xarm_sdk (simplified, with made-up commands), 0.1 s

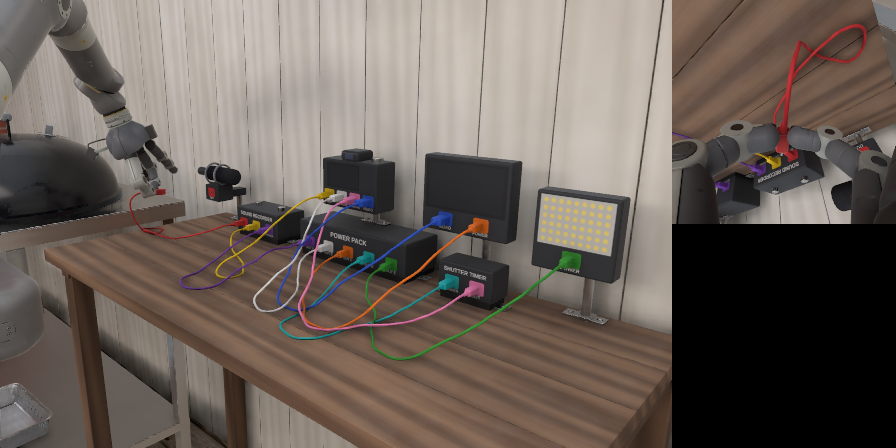R 594 444 125, 32 -14 -94, 65 75 11, 6, tips 0 -16 157, 30 121 160, 0 13 160, -30 126 155. Base. Camera -51 -783 392, 70 67 -25, 69 -72 0
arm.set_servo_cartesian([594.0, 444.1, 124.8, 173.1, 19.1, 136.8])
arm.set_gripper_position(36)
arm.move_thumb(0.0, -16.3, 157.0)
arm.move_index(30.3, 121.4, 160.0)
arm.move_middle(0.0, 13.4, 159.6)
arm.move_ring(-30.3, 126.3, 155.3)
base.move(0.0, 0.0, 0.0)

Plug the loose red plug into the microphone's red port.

arm.set_servo_cartesian([620.6, 458.7, 124.9, 171.9, 18.3, 153.9])
arm.set_gripper_position(0)
arm.move_thumb(0.0, -5.1, 150.8)
arm.move_index(30.3, 125.0, 156.7)
arm.move_middle(0.0, -6.1, 147.9)
arm.move_ring(-30.3, 126.8, 155.0)
base.move(0.2, 0.0, 0.0)
